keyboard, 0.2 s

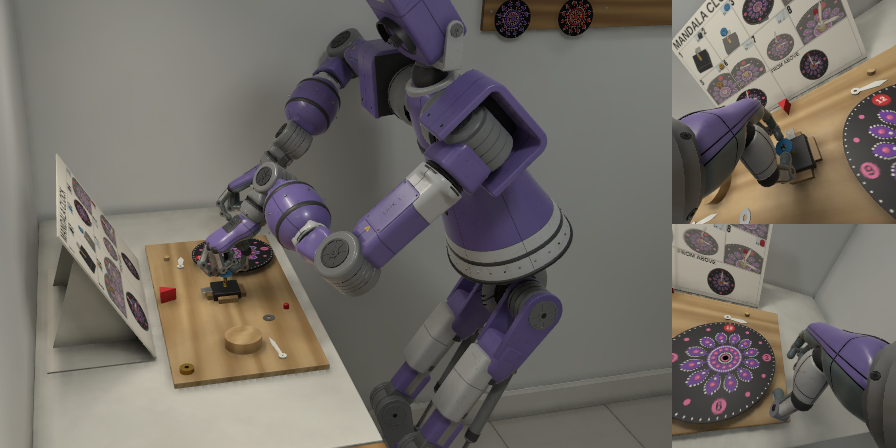R -191 862 1961, -3 98 -21, -99 0 15, 35, tips 16 13 111, 15 81 112, 6 44 74, -10 40 66. L -202 868 1693, 0 100 0, 90 0 43, 12, tips 17 -28 107, 18 -64 108, 6 -45 62, -10 -43 56. Base. Camera 921, 1 40 92, 100 -3 0

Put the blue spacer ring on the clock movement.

R> x1 L> f4 x12
